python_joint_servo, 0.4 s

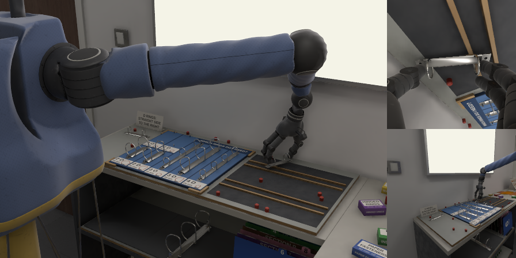R joints 102 54 -124 84 -55 22 -26, 831 -455 830, 4 29 -96, -86 49 11, 87, tips 0 -56 177, 15 54 178, -15 54 178. Torso joints 686. Base. Camera -735 -1113 1599, 77 52 -36, 56 -83 -1
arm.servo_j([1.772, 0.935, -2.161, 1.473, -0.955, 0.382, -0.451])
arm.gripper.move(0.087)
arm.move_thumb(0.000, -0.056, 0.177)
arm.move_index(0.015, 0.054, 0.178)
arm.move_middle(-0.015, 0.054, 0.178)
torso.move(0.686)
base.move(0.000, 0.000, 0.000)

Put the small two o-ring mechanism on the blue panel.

arm.gripper.move(0.067)
arm.move_thumb(0.000, -0.044, 0.176)
arm.move_index(0.015, 0.043, 0.178)
arm.move_middle(-0.015, 0.043, 0.178)
